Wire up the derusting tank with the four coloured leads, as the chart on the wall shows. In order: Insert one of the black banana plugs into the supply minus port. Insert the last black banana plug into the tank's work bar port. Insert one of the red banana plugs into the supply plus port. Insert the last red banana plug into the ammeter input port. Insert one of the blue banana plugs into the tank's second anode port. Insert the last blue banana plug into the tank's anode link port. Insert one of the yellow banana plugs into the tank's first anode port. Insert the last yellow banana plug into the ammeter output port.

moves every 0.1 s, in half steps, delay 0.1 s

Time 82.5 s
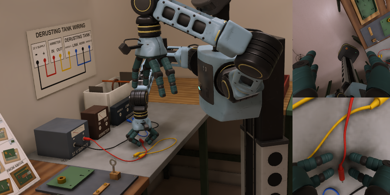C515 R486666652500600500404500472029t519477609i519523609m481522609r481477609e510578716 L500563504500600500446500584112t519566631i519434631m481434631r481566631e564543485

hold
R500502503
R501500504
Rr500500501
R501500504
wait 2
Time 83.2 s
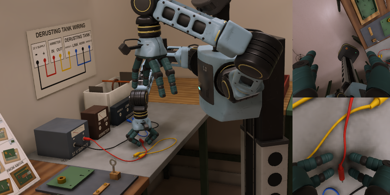C515 R485666652500600500404500472029t519477609i519523609m481522609r481478609e511579716 L500563504500600500446500584112t519566631i519434631m481434631r481566631e564543485

Rt500505500i500495500m500495500r500505500
hold
Rt500505500i500495500m500495500r500505500
Rt500505500i500495500m500495500r500505500
Rt500505500i500495500m500495500r500505500
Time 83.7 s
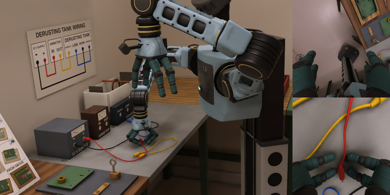C515 R485666652500600500404500473018t519483609i519518609m481517609r481483609e511578716 L500563504500600500446500584112t519566631i519434631m481434631r481566631e564543485

Rt500505500i500495500m500495500r500505500
Rt500505500i500495500m500495500r500505500
Rt500505500i500495500m500498500r500500501
Rt500505500i500495500m500501500r500499500
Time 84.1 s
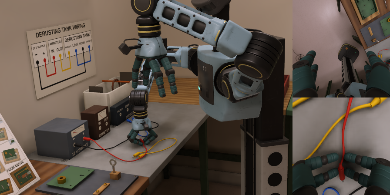C515 R485666652500600500404500473006t519489609i519512609m481513609r481487609e511578716 L500563504500600500446500584112t519566631i519434631m481434631r481566631e564543485

Rt500505500i500495500
Rt500505500i500495500
Rt500505500i500495500
Rt500506500i500499500
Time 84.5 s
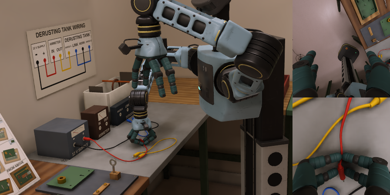C515 R485666652500600500404500473000t519494610i519509610m481514609r481486609e511578716 L500563504500600500446500584112t519566631i519434631m481434631r481566631e564543485

Rt500502498i500497498m500497499r500503499
Rt500503496i500493495m500494497r500506497
Rt500505495i500490493m500492495r500508495
Rt500505496i500491494m500493496r500507496
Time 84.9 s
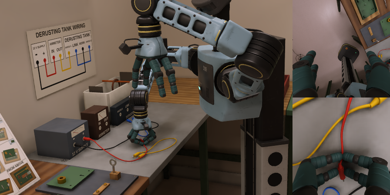C515 R485666652500600500404500473000t519495610i519509610m481512609r481487609e511578716 L500563504500600500446500584112t519566631i519434631m481434631r481566631e564543485

hold
hold
R503484500
R501464502
